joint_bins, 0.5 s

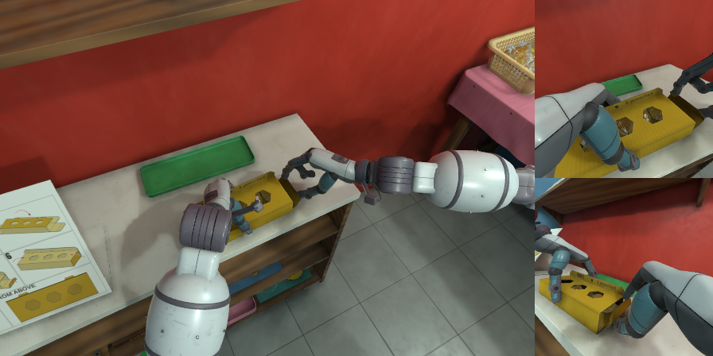R joints 93 56 -69 113 33 -24 67, 800 -91 54, 30 58 -76, 85 20 49, 27, tips 20 25 153, 22 91 155, 9 54 93. L joints 78 29 -32 107 42 -81 43, 812 76 41, 0 -35 -94, -100 9 -3, 102, tips 21 0 153, 30 -129 154, 6 -116 155. Torso joints 285. Base. Camera 397 222 782, 51 -29 -81, -51 -86 -1

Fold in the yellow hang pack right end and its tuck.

148 130 103 119 159 151 103 55 128 128 128 127 127 128 128 128 128 128 128 128 128 128 128 128 186 128 128 128 128 128 128 128 128 128 128 128 128 128
